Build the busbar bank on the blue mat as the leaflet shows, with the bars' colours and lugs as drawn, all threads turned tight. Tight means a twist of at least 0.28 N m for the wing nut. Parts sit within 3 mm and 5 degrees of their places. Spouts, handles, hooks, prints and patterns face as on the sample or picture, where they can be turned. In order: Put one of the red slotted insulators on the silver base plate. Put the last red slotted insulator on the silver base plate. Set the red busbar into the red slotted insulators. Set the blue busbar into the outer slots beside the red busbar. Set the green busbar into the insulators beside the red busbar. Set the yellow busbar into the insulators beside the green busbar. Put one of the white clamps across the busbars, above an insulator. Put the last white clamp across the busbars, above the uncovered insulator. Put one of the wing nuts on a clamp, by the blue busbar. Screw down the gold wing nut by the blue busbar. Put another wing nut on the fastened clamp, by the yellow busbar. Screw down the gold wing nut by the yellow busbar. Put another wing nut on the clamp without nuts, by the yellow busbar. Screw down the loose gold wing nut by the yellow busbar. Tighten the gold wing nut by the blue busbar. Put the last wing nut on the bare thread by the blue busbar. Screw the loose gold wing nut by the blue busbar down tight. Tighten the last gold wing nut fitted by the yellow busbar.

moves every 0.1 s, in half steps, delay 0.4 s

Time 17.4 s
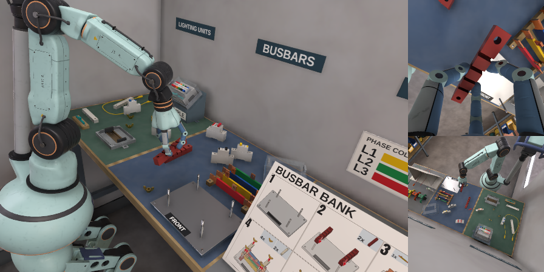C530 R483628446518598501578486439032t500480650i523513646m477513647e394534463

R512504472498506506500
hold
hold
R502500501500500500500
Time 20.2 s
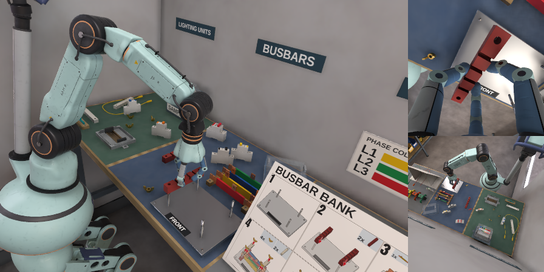C530 R496639424495600505565507425032t500480650i523513646m477513647e427542451

R500542500
R499534502
R500524500
R500518500
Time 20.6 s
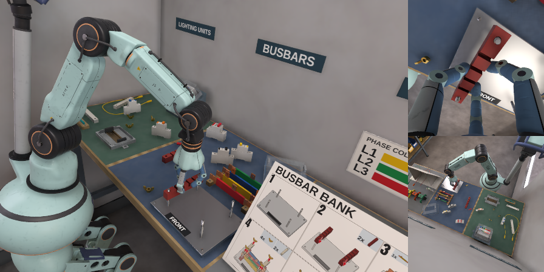C530 R496646424495600505565508424032t500480650i523513646m477513647e430543451

hold
hold
hold
R501502498t500509497i500501501m499500500
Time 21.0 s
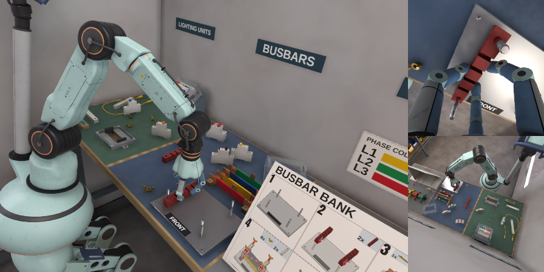C530 R496653424495600505565507424032t500480650i523513646m477513647e433545450

R502502497t500503499i500501500m499500500
R502502497t500499500i501500500m499500500
R504498495t500497500i503500500m497501500
R504478495t500495499i505502500m495502500
R501456498t500483496i511506500m489506500
R499440507t500484495i507505500m494503500
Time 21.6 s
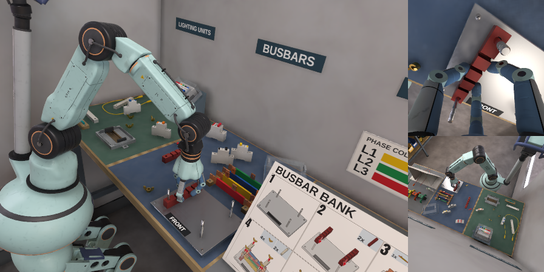C530 R496654424495600505565507424034t500479650i523514646m477514647e434545449

R496434517t500491497i502502500m499501500
R494432539498498499500t500501499i497499500
R493434563t500505500
R489454584498498499500m501499500
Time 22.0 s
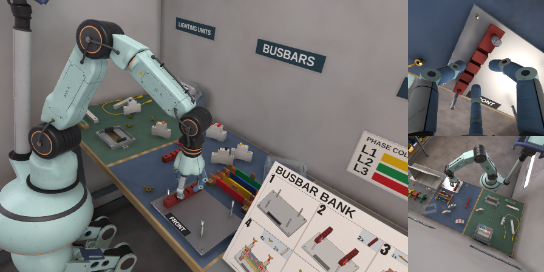C530 R497647423495600505565507424051t500468649i530517646m470517647e432544450

R488478595498496499500t500502500
R486492601498496499500t500501500
R486500601498498499500
R487502602500498497500
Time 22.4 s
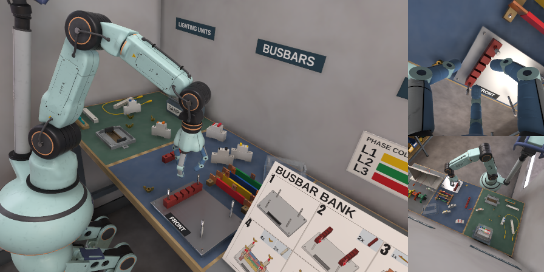C530 R496633434496600504566506425052t500465646i529517646m471517647e423540455

R487500602500496497500
R486506601
R487514597501498498500
R489532591500496497500
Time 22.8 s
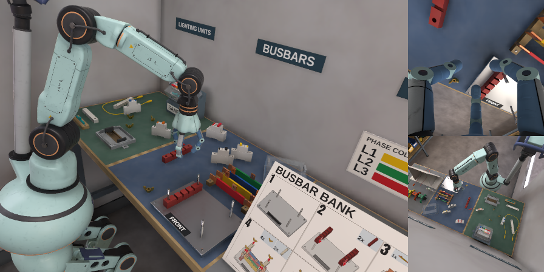C530 R492632456497600502568503427051t500467646i529517646m471517647e415537461

R489546581
R491546559500498500500
R496538537500498500500
R499520517
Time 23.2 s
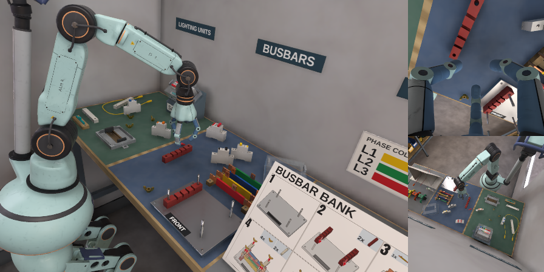C530 R489634478499600501570501428051t500467646i529517646m471517647e412537464

R499506504501500498500
hold
hold
R500518497
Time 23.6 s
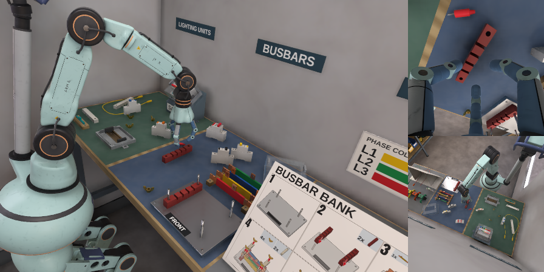C530 R488643489499600499571500429051t500467646i529517646m471517647e416539467

R497538495
R495548496502498501500
R497548498
R498542499501500498500
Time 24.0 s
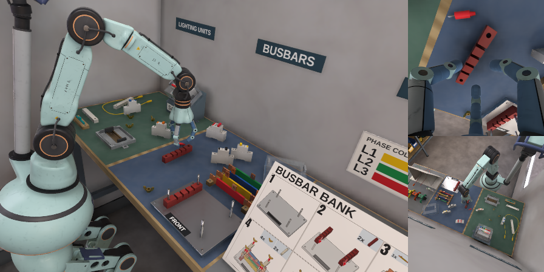C530 R488644489500600500571500429051t500467646i529517646m471517647e416539467

R500532500
R500518500
R500506500
hold
